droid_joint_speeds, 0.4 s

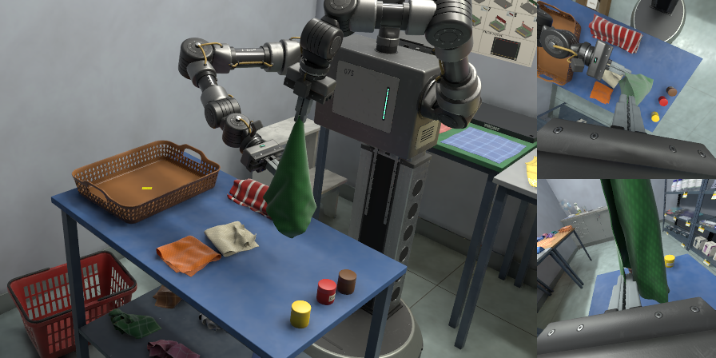R joints 94 33 -115 111 3 9 -98, 500 31 216, 3 95 -31, 100 -4 0, 2. L joints 140 11 -119 87 -59 54 3, 515 72 402, -3 -21 -98, -18 96 -20, 2. Torso joints 703. Base. Camera 1591 918 947, -67 -58 -47, -68 73 7

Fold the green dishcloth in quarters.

[0.18, 0.03, -0.03, 0.25, -0.19, -0.35, 0.28, 1.00, -0.12, 0.06, 0.09, -0.07, -0.19, -0.10, 0.91, 1.00, 0.002, 0.000, 0.000, 0.000]
